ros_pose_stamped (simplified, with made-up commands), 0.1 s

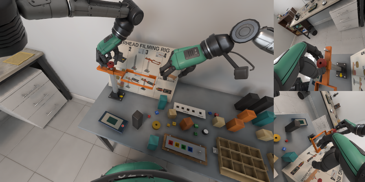R 425 -181 264, 33 3 -94, -1 100 3, 48, tips 15 16 124, 23 78 126, 6 79 125, -10 40 66, -21 40 59. L 542 77 255, 1 0 -100, 14 -99 0, 26, tips 15 -24 125, 24 -65 126, 6 -66 125, -10 -43 56, -22 -42 51. Base. Head -5 46. Camera 115 -7 564, 63 -6 -78, -9 -100 1
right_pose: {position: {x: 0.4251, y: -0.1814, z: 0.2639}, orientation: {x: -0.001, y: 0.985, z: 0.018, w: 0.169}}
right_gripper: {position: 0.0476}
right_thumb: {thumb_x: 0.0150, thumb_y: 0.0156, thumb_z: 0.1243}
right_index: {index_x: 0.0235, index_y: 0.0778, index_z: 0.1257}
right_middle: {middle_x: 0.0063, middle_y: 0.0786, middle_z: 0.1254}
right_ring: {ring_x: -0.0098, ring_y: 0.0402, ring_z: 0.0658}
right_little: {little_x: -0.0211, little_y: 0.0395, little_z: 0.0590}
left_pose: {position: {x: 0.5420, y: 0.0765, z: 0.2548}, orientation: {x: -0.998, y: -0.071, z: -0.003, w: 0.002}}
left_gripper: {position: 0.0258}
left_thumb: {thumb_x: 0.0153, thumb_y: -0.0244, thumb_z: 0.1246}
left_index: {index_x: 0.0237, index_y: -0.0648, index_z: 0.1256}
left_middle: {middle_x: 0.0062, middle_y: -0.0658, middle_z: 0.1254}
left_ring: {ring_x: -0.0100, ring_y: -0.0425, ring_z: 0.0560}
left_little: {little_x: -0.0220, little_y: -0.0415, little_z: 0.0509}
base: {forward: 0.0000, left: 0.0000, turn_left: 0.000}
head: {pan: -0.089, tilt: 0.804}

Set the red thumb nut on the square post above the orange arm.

right_pose: {position: {x: 0.4251, y: -0.1813, z: 0.2640}, orientation: {x: -0.001, y: 0.985, z: 0.017, w: 0.169}}
right_gripper: {position: 0.0479}
right_thumb: {thumb_x: 0.0151, thumb_y: 0.0154, thumb_z: 0.1243}
right_index: {index_x: 0.0235, index_y: 0.0779, index_z: 0.1257}
right_middle: {middle_x: 0.0062, middle_y: 0.0786, middle_z: 0.1254}
right_ring: {ring_x: -0.0099, ring_y: 0.0401, ring_z: 0.0652}
right_little: {little_x: -0.0208, little_y: 0.0395, little_z: 0.0590}
left_pose: {position: {x: 0.5412, y: 0.0764, z: 0.2470}, orientation: {x: -0.998, y: -0.070, z: -0.003, w: 0.002}}
left_gripper: {position: 0.0111}
left_thumb: {thumb_x: 0.0165, thumb_y: -0.0433, thumb_z: 0.1197}
left_index: {index_x: 0.0216, index_y: -0.0542, index_z: 0.1226}
left_middle: {middle_x: 0.0059, middle_y: -0.0570, middle_z: 0.1224}
left_ring: {ring_x: -0.0105, ring_y: -0.0420, ring_z: 0.0566}
left_little: {little_x: -0.0217, little_y: -0.0415, little_z: 0.0507}
base: {forward: 0.0002, left: 0.0000, turn_left: 0.000}
